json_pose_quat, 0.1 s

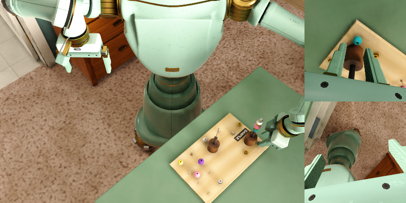R 407 -245 350, 0 0 -100, 0 -100 0, 110. L 479 331 56, -13 -28 -95, 92 -38 -1, 31. Camera 945 10 1020, -53 -7 -84, -6 100 -5
{"right": {"position": [0.407, -0.245, 0.350], "rotation": [0.000, -1.000, 0.000, 0.001], "gripper": 0.110}, "left": {"position": [0.479, 0.331, 0.056], "rotation": [0.084, 0.821, 0.548, -0.132], "gripper": 0.031}}

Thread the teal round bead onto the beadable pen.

{"left": {"position": [0.479, 0.331, 0.055], "rotation": [0.085, 0.821, 0.550, -0.130]}}
